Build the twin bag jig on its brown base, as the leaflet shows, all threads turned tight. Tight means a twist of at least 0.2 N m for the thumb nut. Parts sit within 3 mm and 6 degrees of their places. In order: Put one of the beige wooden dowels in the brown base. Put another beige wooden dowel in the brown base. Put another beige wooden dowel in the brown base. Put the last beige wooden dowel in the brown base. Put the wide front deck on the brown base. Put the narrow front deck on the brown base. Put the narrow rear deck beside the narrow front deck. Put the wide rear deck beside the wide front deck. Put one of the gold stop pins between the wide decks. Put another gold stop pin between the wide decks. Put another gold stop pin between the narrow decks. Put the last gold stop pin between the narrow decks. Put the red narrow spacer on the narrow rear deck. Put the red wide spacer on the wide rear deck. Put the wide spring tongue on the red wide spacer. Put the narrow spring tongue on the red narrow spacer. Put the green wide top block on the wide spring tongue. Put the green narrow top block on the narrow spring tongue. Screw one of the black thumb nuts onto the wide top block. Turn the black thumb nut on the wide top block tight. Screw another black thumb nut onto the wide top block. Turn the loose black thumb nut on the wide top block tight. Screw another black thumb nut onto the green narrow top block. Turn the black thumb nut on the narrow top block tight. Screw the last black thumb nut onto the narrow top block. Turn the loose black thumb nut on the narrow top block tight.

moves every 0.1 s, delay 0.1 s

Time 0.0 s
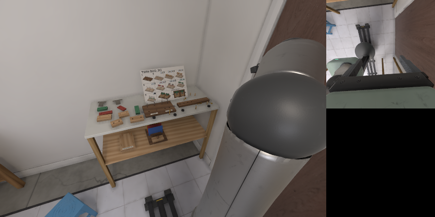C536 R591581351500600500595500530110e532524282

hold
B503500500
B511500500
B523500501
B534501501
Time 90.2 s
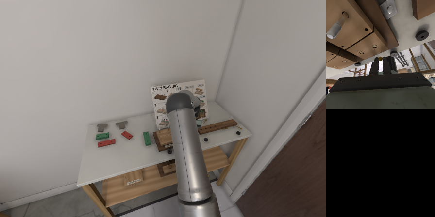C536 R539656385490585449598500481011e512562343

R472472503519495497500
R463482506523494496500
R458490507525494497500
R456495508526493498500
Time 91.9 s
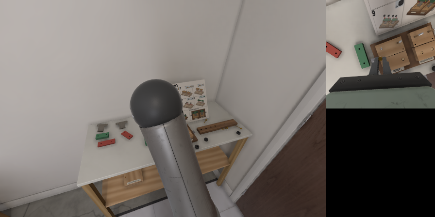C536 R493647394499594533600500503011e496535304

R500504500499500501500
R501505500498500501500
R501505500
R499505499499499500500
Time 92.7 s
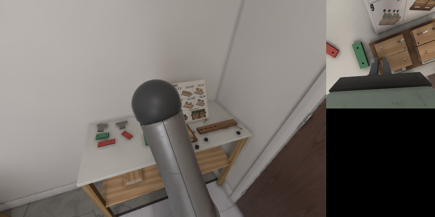C536 R493652393498595531600501503011e495537307

R500504500
R500504500
R500505500
R500505500
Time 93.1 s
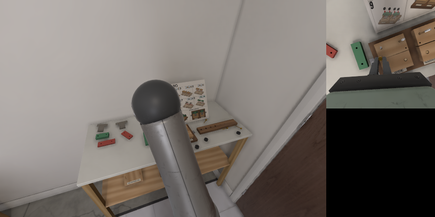C536 R493654393498595531600501503011e495537308

R500505500
R500505500
R500504500
R500502500
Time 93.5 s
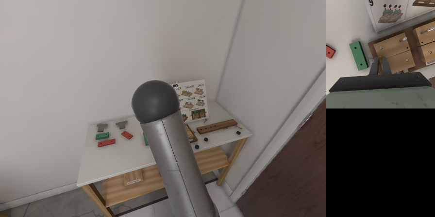C536 R493655394498595531600501503011e495538309

hold
hold
R500500500500500500500
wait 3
R500500500500500500511
hold
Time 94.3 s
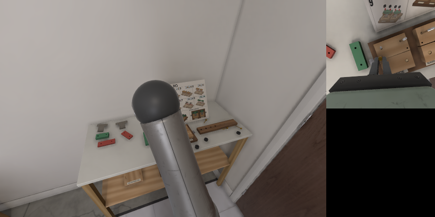C536 R493655394498595531600501504021e495538309

hold
hold
R500498500
R500493500
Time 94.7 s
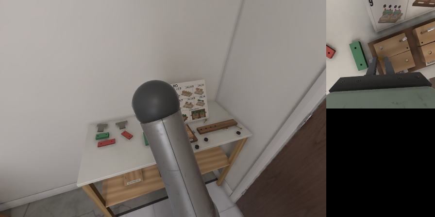C536 R493655393498595531600501504022e495538309

R502487500
R507481501
R517482504501499500500
R532491508502499500500
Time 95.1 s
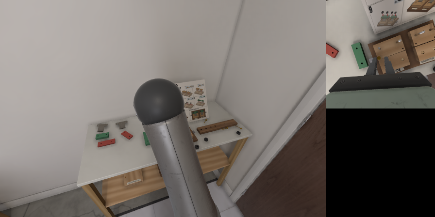C536 R499648395498595532600501504022e499535306

R544500510503499500500
R548503511504499500500
R550503511504498500500
R550504512504498500500
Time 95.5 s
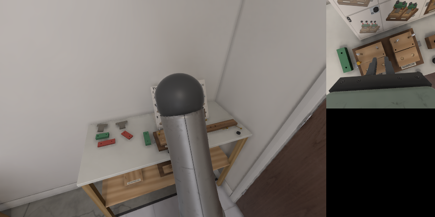C536 R518649399497593537600500506022e511534310

R550504512504499500500
R550504511504499500500
R551504511504499500500
R550504511504499501500
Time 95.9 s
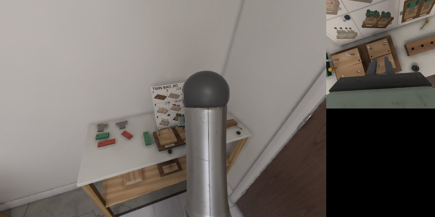C536 R540650404497591542600500508022e525536315

R549503511504498501500e533507510
R550503511504498500500
R549504511504499500500
R551504511504499501500
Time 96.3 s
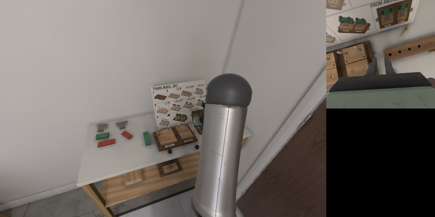C536 R565652409495588548599500511022e540539319

R550504511504498501500
R550504511504498500500
R549504511504499500500
R549504511504499501500
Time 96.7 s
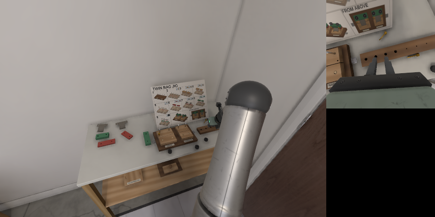C536 R588654414493585553599500513022e556546322

R549504511504499501500
R551504510505499500500
R550504510505499500500
R550504511504499501500
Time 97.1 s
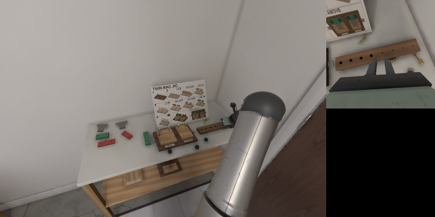C536 R610656419491581558599500515022e570556324

R549504511504499501500
R550504510504499500500e526532507
R546503509504499500500e523531506
R536503508503499500500e520527504
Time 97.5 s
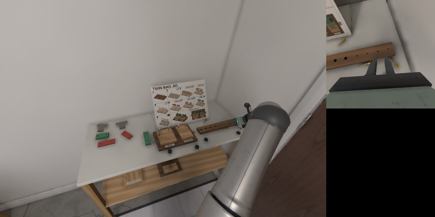C536 R629657423489578562599500517022e582569327

R524502505503499500500e514519502
R510501502
hold
hold
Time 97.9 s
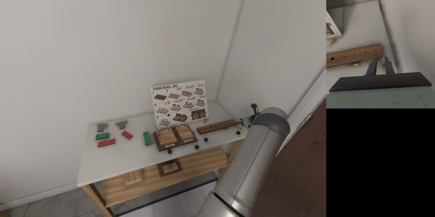C536 R636658424489577563598500518022e585575328

hold
R503500500499506500523
R506500500498513500500
R507500499497520500500
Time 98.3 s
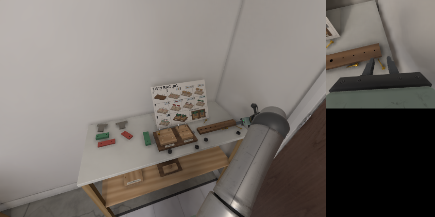C536 R637658424495577563600500508045e583573328

R509500497497525500500
R507499494497526501500
R503501493497524503500
R496500496499517505500
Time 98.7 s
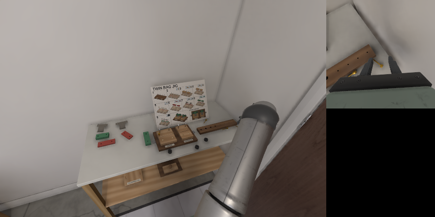C536 R640658422516580558596502471045e574568332

R491500500501510507500
R494500500
hold
hold
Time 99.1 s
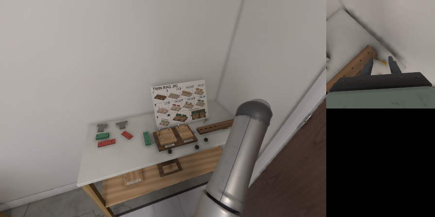C536 R637658421516581557592508462045e571566333

hold
R500502500500500501460
R500504500500500501460
R500506500500500500460
R500507500500500500488
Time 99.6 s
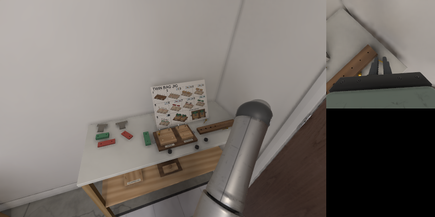C536 R637660422515581557592509462000e572567333

R501507499
R501505499
R500503499
hold
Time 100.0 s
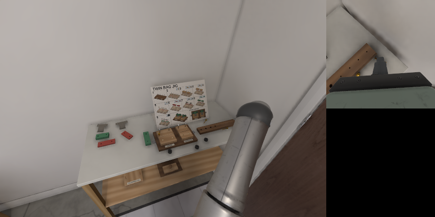C536 R637662421515581557592509462000e573568333

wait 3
R500501500
R500503500
R500504500
R500504500
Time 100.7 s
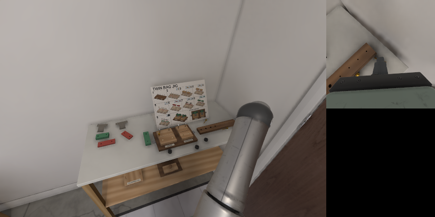C536 R637663421515581557592509462000e573569333

R500503500
hold
hold
hold
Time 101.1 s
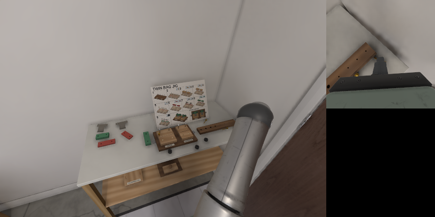C536 R637663421515581557592509462000e574569333

R498502498
R497502496
R495502494
R494501492
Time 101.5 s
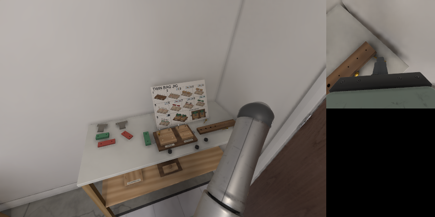C536 R636664420515581557592509462000e573567332

R494501490
R494500491
R495501493
R497502495
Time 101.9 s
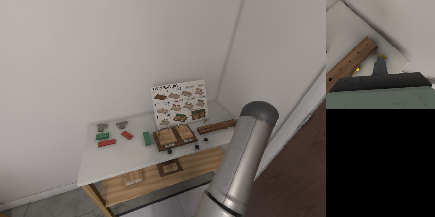C536 R634664416515581557592509462000e573564330

hold
R499500499
hold
hold
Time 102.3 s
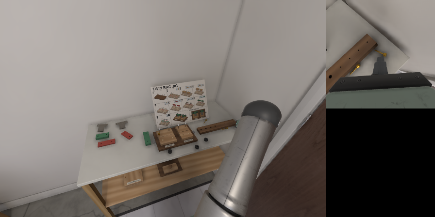C536 R633664415515581557592509462000e574563329

R500498500
R500495500
R502492499499500498500
R504491499498498496500
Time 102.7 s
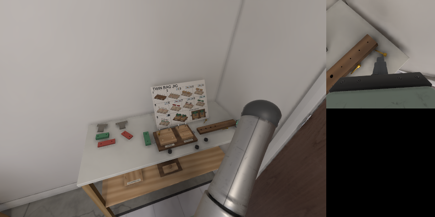C536 R633662415516581556592508462000e572562329

R502493501495492496500
R499495503491486496500
R491498505489480498500
R486499506489476500500
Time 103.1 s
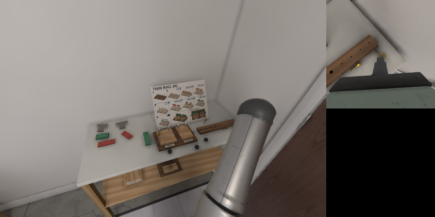C536 R633660416512585551597500477000e570565332

R488499504488475500500
R490500501488476500514
R495500500488476499500
R500500498488475497500
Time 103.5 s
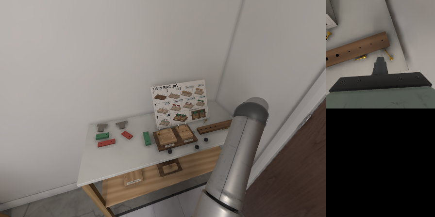C536 R628660417495593535599499515014e573573337

R504500498489475496500
R508499498490476496500
R509500498491481496500
R507500499494486497500
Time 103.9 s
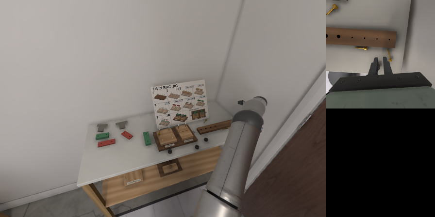C536 R630659416491598516586499551014e577586341

R504500500497492498500
hold
hold
R500500504502507502507
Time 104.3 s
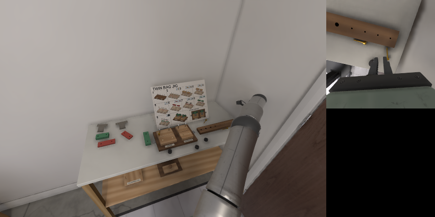C536 R632659416493599511581500559014e578589341

R500500509504514503500
R502500514506521503500
R504499517507525503500
R505499515507522503500
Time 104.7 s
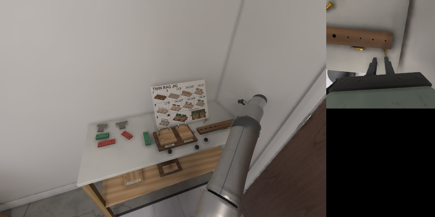C536 R632659421492598520593500537021e578589341

R505499511506516502500
R504499505503509501500
hold
hold
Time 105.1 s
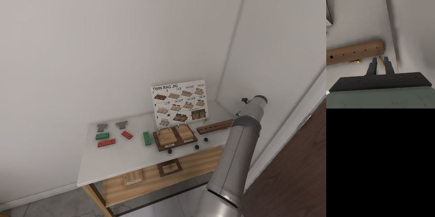C536 R634659424495596527598501517021e578589341

hold
R501505499503500500500
R502510498505501500500
R502515498504502501500
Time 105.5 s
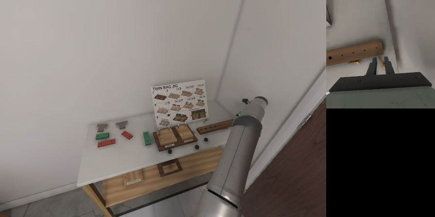C536 R635662424495595532599500516021e578587340

R501518499503501501500
R500515499
R499508500501500500500
hold
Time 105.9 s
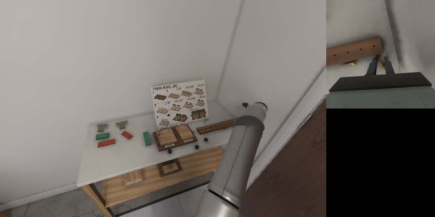C536 R635667424494594534599500516021e579587340

hold
hold
R500501500500500500479
hold
hold
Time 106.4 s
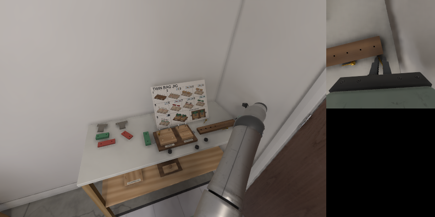C536 R635667424494594534599500516003e579587340

hold
hold
hold
R499494499
R495486498e492488500
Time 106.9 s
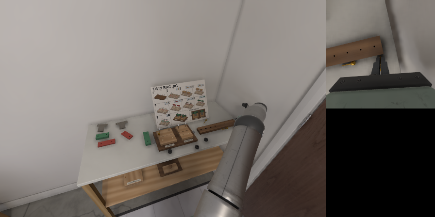C536 R634666423494594534599500516003e579586339

R484479494500498500500
R472479488500495500500
R463485483500494500500
R457494482499494500500
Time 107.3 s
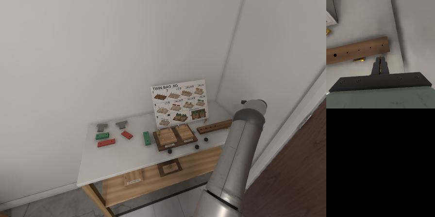C536 R626658420493594535598500520003e571570336

R455499481499494500500
R456501481499494500500
R461507483500494500500
R468513486500495501500
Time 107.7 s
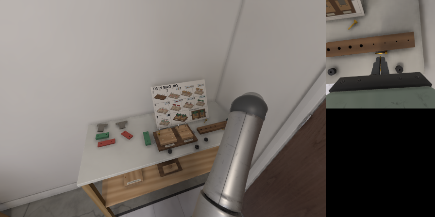C536 R606658412490594533596499529003e562557331

R482516491
R494516497499499500500
R499513500
R500508500
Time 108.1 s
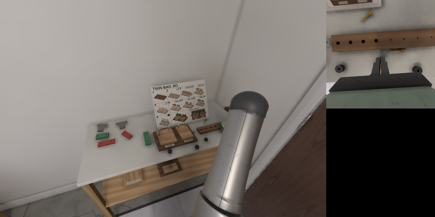C536 R599666408489594532595500533003e562557331

R500504500
R500502500
R500501500
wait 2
R500501500500500500511
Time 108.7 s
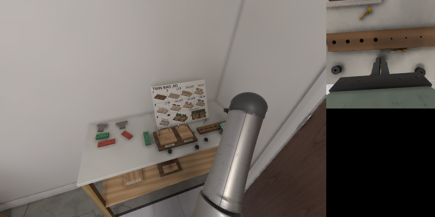C536 R599667408489594532595500533003e562558331

hold
hold
hold
R501498500
R501493500
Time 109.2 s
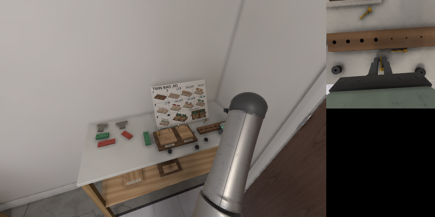C536 R599667408489594532595500533014e562558331

R500488499502500501500
R501485497504500502500
R503486494507500502500
R503489492511500503500
